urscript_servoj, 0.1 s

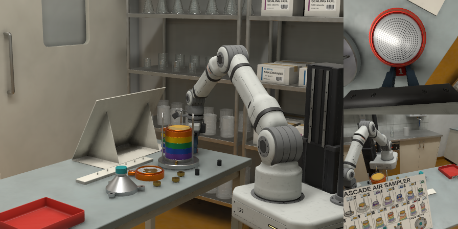R joints 100 49 78 1 53 -61, -45 -639 16, 1 -1 -100, -63 -78 0, 24. Torso joints 430. Base. Camera 1144 1181 621, -50 -84 -20, -86 51 0
servoj([1.7367, 0.8617, 1.3544, 0.0117, 0.9219, -1.0598])
rq_move(200)
set_torso([0.430])
set_base([0.000, 0.000, 0.0000])

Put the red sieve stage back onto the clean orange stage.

rq_move(254)
set_base([0.000, 0.000, -0.0002])
